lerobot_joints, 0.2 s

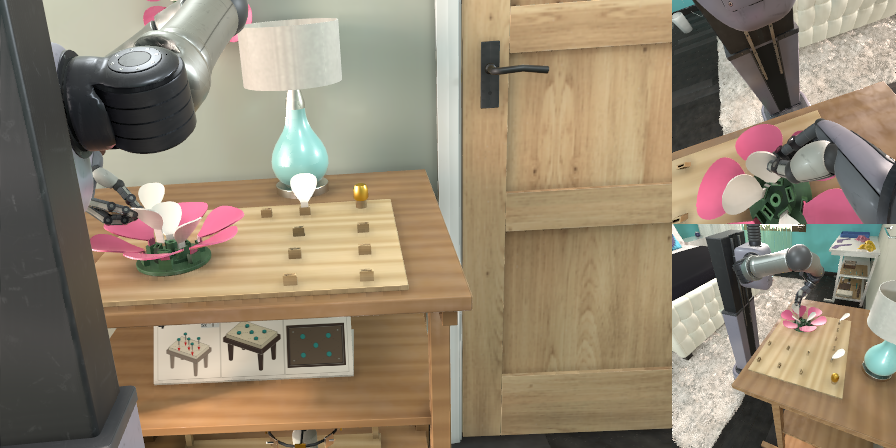R joints 113 18 60 112 -53 -86 -33, 334 -59 919, -12 -80 -58, -59 53 -61, 0, tips 13 32 105, 17 43 106, 3 44 105, -10 39 102. Torso joints 747. Base. Camera -649 -340 1237, 94 -3 -35, -6 -100 -7
{"j1.pos": 113.2, "j2.pos": 18.2, "j3.pos": 60.1, "j4.pos": 112.2, "j5.pos": -53.1, "j6.pos": -85.7, "j7.pos": -33.1, "grip.pos": 0, "thumb_x.pos": 13.0, "thumb_y.pos": 31.7, "thumb_z.pos": 104.9, "index_x.pos": 17.1, "index_y.pos": 42.8, "index_z.pos": 105.6, "middle_x.pos": 3.0, "middle_y.pos": 43.8, "middle_z.pos": 104.7, "ring_x.pos": -10.5, "ring_y.pos": 39.3, "ring_z.pos": 102.1, "t1.pos": 747.0, "forward.pos": 0.0, "left.pos": 0.0, "turn_left.pos": 0.0}

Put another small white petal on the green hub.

{"j1.pos": 112.8, "j2.pos": 17.9, "j3.pos": 59.8, "j4.pos": 112.0, "j5.pos": -53.8, "j6.pos": -85.4, "j7.pos": -33.7, "grip.pos": 0, "thumb_x.pos": 14.7, "thumb_y.pos": 42.2, "thumb_z.pos": 101.7, "index_x.pos": 16.9, "index_y.pos": 39.9, "index_z.pos": 104.3, "middle_x.pos": 3.4, "middle_y.pos": 42.1, "middle_z.pos": 103.5, "ring_x.pos": -10.9, "ring_y.pos": 37.9, "ring_z.pos": 101.9, "t1.pos": 747.0, "forward.pos": 0.0, "left.pos": 0.0, "turn_left.pos": 0.0}
